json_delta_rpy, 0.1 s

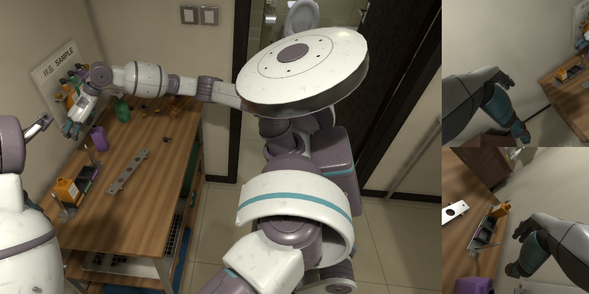R 882 -210 1031, 45 -5 -89, 16 99 2, 70, tips 21 13 153, 34 103 155, 9 104 154. L 607 307 1307, 0 0 -100, -100 0 0, 119, tips 21 14 152, 30 -130 154, 6 -130 154. Base. Camera 157 497 1761, 14 -70 -70, -98 -20 1

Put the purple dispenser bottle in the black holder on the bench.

{"right": {"position": {"x": 2.8, "y": -17.8, "z": 0.1}, "rotation": {"roll": -0.2, "pitch": 0.9, "yaw": 5.7}}}
